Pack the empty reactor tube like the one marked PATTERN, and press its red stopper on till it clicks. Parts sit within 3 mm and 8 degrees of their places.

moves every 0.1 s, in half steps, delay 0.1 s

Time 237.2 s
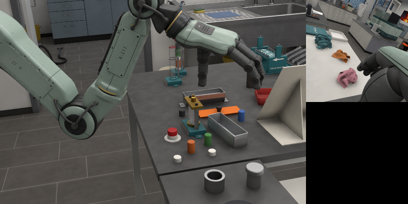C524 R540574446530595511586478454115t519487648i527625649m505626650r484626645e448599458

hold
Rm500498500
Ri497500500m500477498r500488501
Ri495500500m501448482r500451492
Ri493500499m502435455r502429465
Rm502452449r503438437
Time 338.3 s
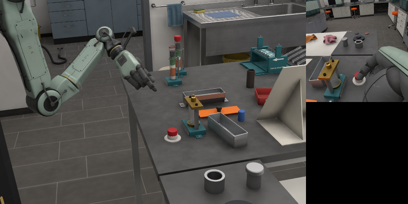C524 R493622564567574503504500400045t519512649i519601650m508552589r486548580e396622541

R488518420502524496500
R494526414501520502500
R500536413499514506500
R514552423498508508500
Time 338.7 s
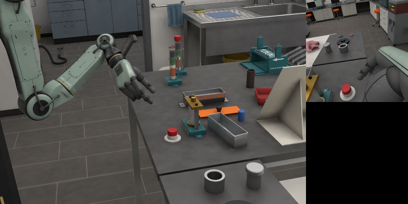C524 R491626546569572493487503401045t519512649i519601650m508552589r486548580e390623535

R526564439499504510500
R531562462497502511500
R527550483497500511500
R517528497
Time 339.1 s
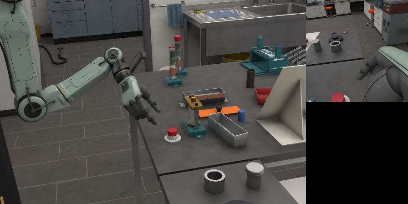C524 R495639532563577490482501402045t519512649i519601650m508552589r486548580e387623533

hold
R500500500
hold
hold
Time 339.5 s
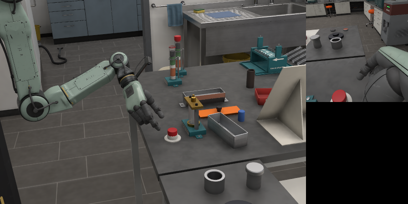C524 R497643531561579489483500402045t519512649i519601650m508552589r486548580e389623534

hold
R521508496t500504500i500498500
R541520494t500505500i500496500
R545530493t500505500i500496500
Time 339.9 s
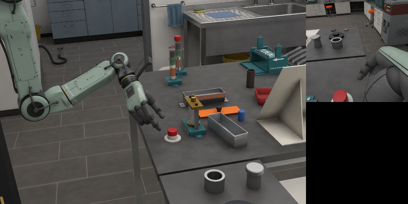C524 R499643531561578489483500401045t519512649i519600650m508552589r486548580e390623535

R541536494t500505500i500496500
R526534496t500504500i500495500
R509528499t500504500i500495500
R502516499t500503500i500495500
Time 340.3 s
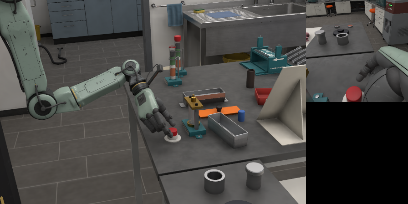C524 R508651529561579489483500402036t519519649i520595650m508552589r486548580e395623537

Rt500503500i500494500
R500500500501500502500t500503500i500494500
Rt500504500i500494500
Rt500504500i500494500
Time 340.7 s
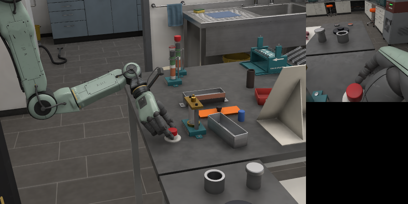C524 R508653529561579489483500402029t519522649i520588650m508552589r486548580e395623537

Rt500504500i500493500
Rt500504500i500493500
Rt500504500i501493500
Rt500504500i501493500
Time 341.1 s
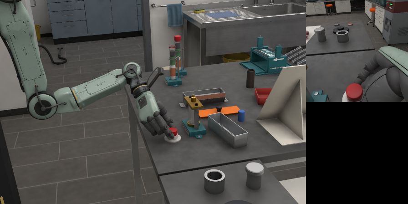C524 R508653529560579490483500402021t519527649i520581650m508552589r486548580e396623537

Rt501500500i500497499
Rt501516497i502483495m500500498r500500498
R500496500t503532490i506469487m500499496r500500496
R500478500t504544483i508460481
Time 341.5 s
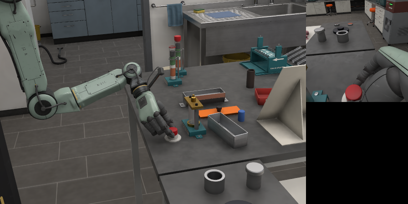C524 R508653529560579490483500402018t520527649i521577650m508552589r486548579e396623537

R499454503i506460480m500500496r500500496
R499428510t507542483i502459479m500500496r500500497
R500410519t510540485i505461482m500500496r500500497
R501412539500496500500i506461481m500500496r500501497
